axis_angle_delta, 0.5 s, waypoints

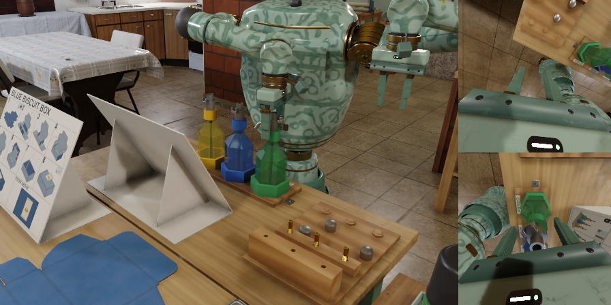R 429 101 191, 1 2 -100, 100 3 1, 75. L 390 379 307, 1 0 -100, 0 -100 0, 39. Base. Camera 1355 536 590, -77 -48 -42, -53 85 1

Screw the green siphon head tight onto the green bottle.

right position: -0.1 0.0 0.0; rotation: 0.81 -0.53 -0.27 0.1; gripper: 7.5
left position: 0.0 0.0 0.0
base: 0.0 0.0 0.0
